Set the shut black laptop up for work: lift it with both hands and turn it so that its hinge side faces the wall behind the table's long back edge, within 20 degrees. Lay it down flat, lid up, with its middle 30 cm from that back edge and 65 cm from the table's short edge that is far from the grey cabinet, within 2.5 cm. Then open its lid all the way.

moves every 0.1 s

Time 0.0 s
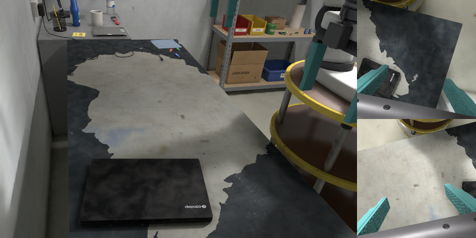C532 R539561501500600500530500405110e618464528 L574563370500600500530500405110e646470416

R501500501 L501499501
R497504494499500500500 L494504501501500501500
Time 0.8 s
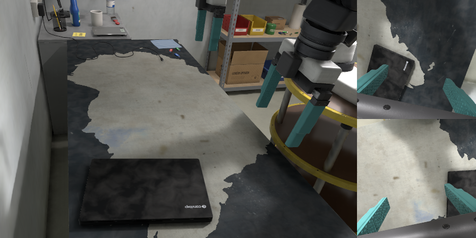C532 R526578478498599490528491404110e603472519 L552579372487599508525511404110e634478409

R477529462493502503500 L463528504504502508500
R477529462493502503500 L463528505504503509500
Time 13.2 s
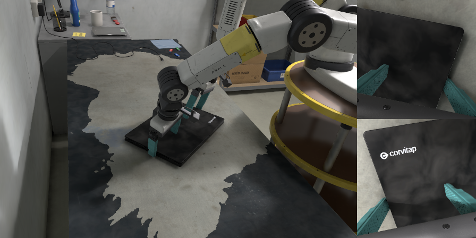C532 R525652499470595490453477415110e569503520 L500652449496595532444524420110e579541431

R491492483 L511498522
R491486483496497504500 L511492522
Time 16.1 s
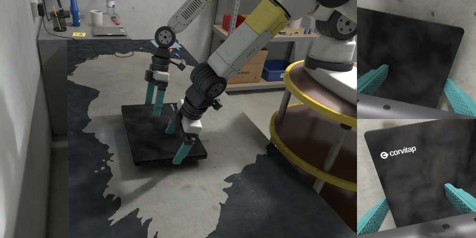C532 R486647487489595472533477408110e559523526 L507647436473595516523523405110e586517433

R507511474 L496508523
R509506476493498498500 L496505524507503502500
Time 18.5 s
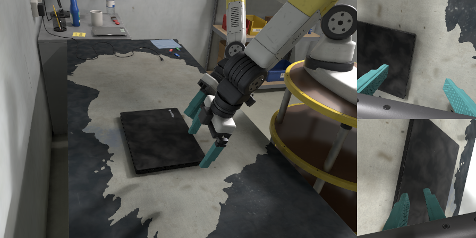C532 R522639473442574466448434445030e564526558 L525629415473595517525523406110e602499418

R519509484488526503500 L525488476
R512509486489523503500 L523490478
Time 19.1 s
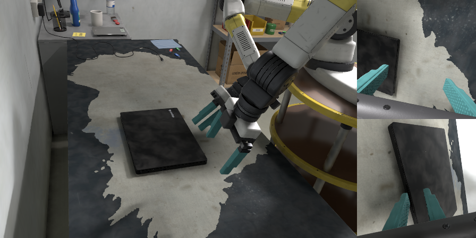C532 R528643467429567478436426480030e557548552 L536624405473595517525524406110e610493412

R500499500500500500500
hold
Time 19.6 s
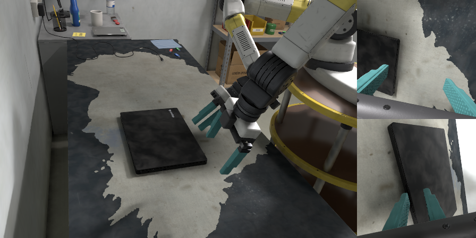C532 R528643466429567478436426480030e557548551 L536624405473595517525523406110e610493412

R497513498
R495517497
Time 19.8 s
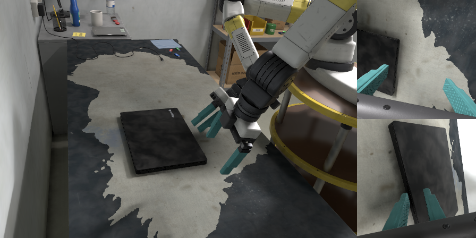C532 R527646466429567478436426480030e556551551 L536624405473595517525523406110e610493412

R494514498e499515499
R492509498
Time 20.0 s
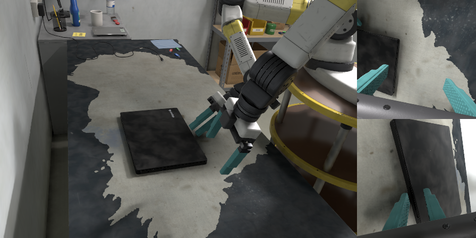C532 R525650465429567478436426480030e556554550 L536624405473595517525523406110e610493412

R492504497
R493500497
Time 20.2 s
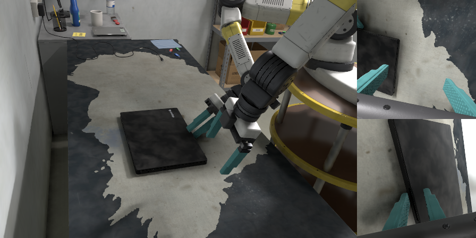C532 R523651465429567478436426480030e556555550 L536624405473595517525523406110e610493412

R495498498
R496497499
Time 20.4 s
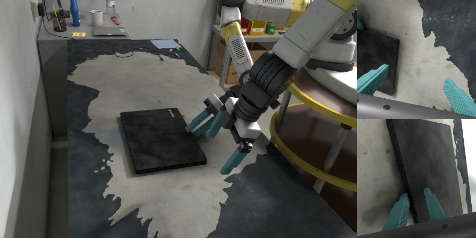C532 R523651464429567478436426480031e556554549 L536624405473595517525523406110e610493412

R496494500
R495491500
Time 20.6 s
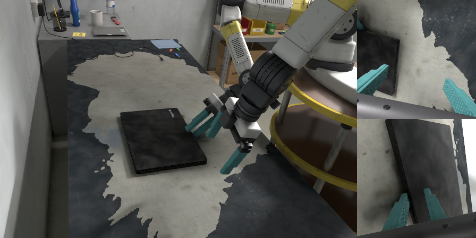C532 R522650464430567478436426480031e556553550 L536624405473595517525523406110e610493412

R497489500
R496483499
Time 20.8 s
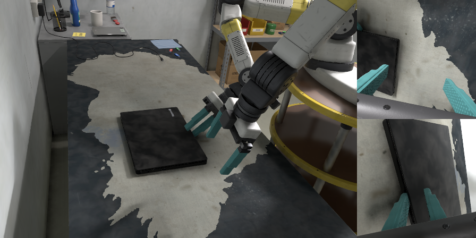C532 R522648464430568478435426479031e556551550 L536624405473595517525523406110e610493412

R494479499
R493474499
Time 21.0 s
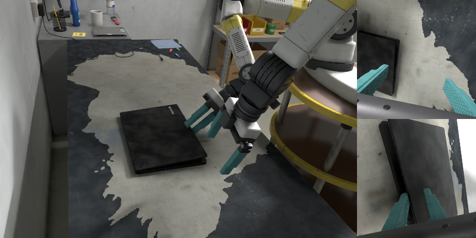C532 R521644464430568478435427480031e556548550 L536624405473595517525523406110e610493412

R491470498e504479503
R487465497
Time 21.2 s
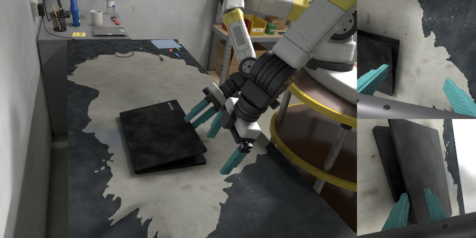C532 R520639464430568478435427480031e557543550 L536624405473595517525523406110e610493412

R483462496500500501500
R480459494
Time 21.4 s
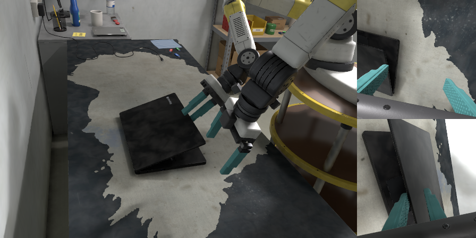C532 R517631463430568478435427479031e559535551 L536624405473595517525523406110e610493412

R475457492500500500500e509467497
R472458491e509470496
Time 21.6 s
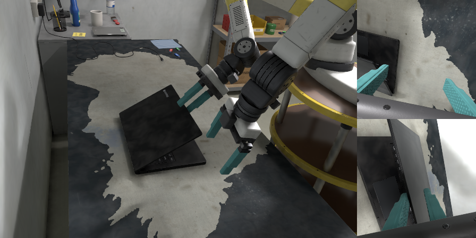C532 R512622461431569478435427479031e561528550 L536624405473595517525523406110e610493412

R468460491500500499500e508473493
R465462490e506478490
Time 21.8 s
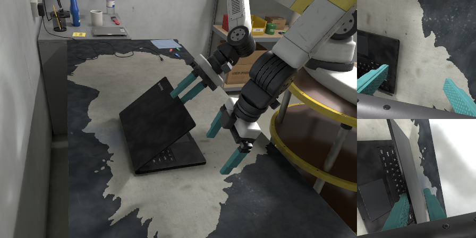C532 R505614459431569478434428479031e563521549 L536624405473595517525523406110e610493412

R462466489500500499500e503484486
R459471488e500491483
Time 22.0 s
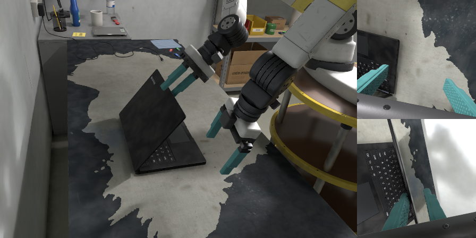C532 R497607457432570478433429479031e564517546 L536624405473595517525523406110e610493412

R457475487501500499500e496498481
R456480487e493505479
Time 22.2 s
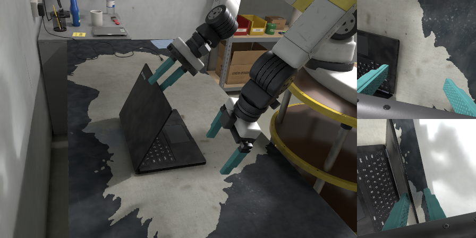C532 R487602453433572479432430478031e563516542 L536624405473595517525523406110e610493412

R456485487500500500500e491512477
R457491487500500500500e489518476
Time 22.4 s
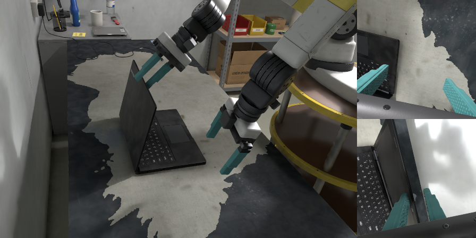C532 R477599450434572479431431478030e562518537 L536624405473595517525523406110e610493412

R458495487500500499500e488523474
R461499488
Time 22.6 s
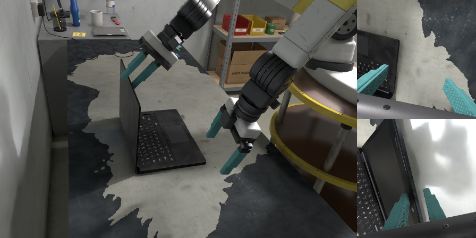C532 R468598447435573480430432478030e559523532 L536624405473595517525523406110e610493412

R464503490
R469505492500500501500
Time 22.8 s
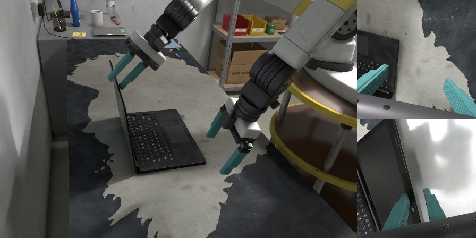C532 R460598445435574479430432478030e557528526 L536624405473595517525523406110e610493412

R475505493
R481505494
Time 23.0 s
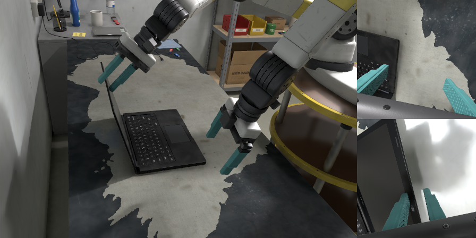C532 R454600443436574480430432478030e556532521 L536624405473595517525523406110e610493412

R485505495
R491503497
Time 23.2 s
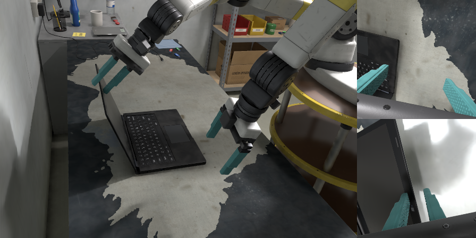C532 R450601442435574480430432478030e555535518 L536624405473595517525523406110e610493412

hold
R500499501
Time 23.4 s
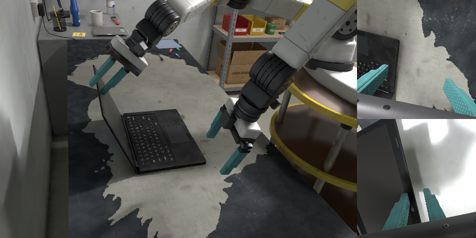C532 R449602441435573480430432478030e555536517 L536624405473595517525523406110e610493412

hold
hold
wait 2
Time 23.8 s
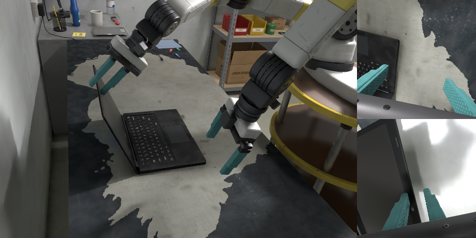C532 R449602441435573480430432478030e555536517 L536624405473595517525523406110e610493412

R502499501
hold
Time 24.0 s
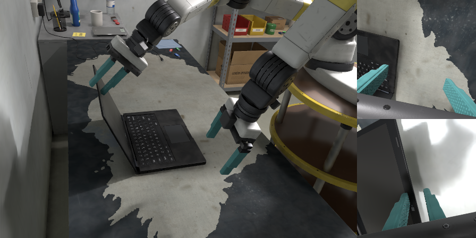C532 R449602442435573480430432478030e555536517 L536624405473595517525523406110e610493412

hold
hold
R514492505
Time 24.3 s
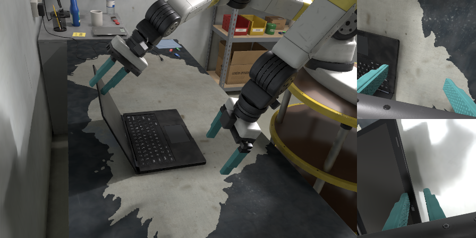C532 R449602442435573480430432478030e555536517 L536624405473595517525523406110e610493412

R528485511500500500523
R538481517e509470533 L501499501
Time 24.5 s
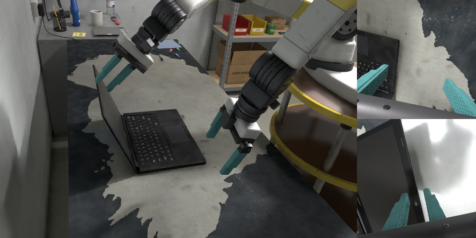C532 R455599444435573480431432478030e556530523 L536624405473595517525524406110e610493412

R544481521500500500540e513468536
R546480525500500499540e517466536
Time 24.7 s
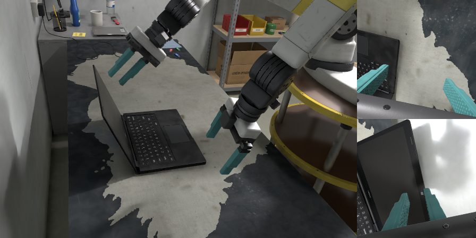C532 R464595448434573480431431478040e559522532 L536624405473595517525524406110e610493412

R547480527500500499540e520466534
R546482529500500499540e522468533
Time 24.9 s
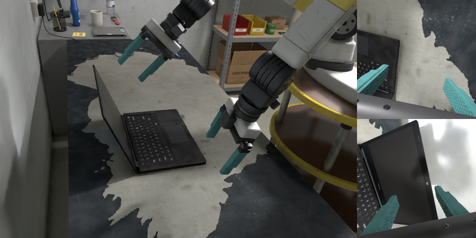C532 R474590454434573479431431478080e564514540 L536624405473595517525524406110e610493412

R544484529500500499530e524471530
R538487526e522475524
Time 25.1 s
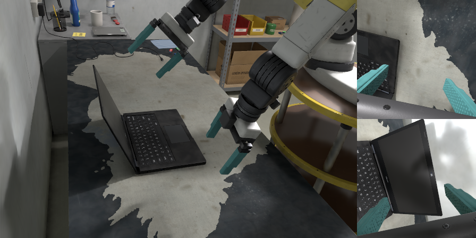C532 R483587461434573479431431478110e570507547 L536624405473595517525524406110e610493412

R530489520e519481518
R517494512
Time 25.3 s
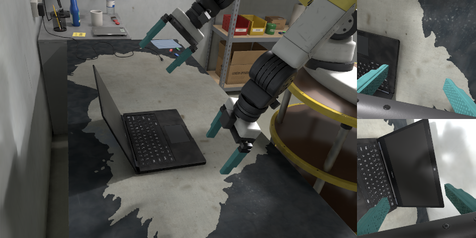C532 R490584466435573479431431478110e574502551 L536624405473595517525524406110e610493412

hold
hold
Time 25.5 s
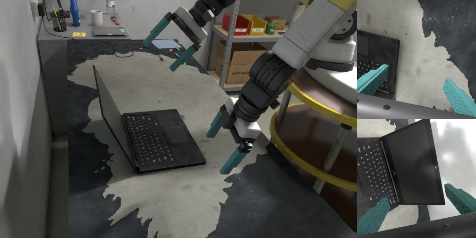C532 R491584467435573479430432478110e575501552 L536624405473595517525523406110e610493412

hold
hold
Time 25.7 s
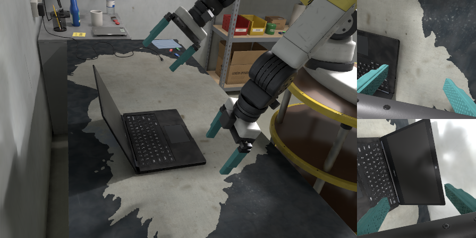C532 R491584467435573479430432478110e575501552 L536624405473595517525523406110e610493412

hold
hold
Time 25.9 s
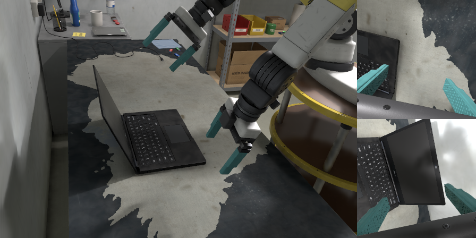C532 R491584467435573480430432478110e575501552 L536624405473595517525523406110e610493412

hold
hold
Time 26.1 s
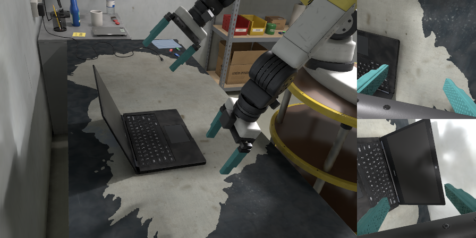C532 R491584467435573480430432478110e575501552 L536624405473595517525523406110e610493412

hold
hold
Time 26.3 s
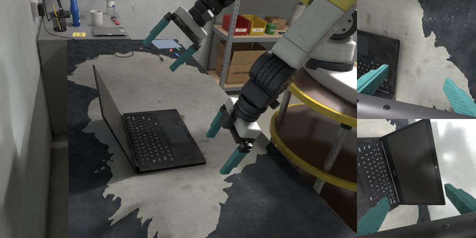C532 R491584467435573480430432478110e575501552 L536624405473595517525523406110e610493412

done
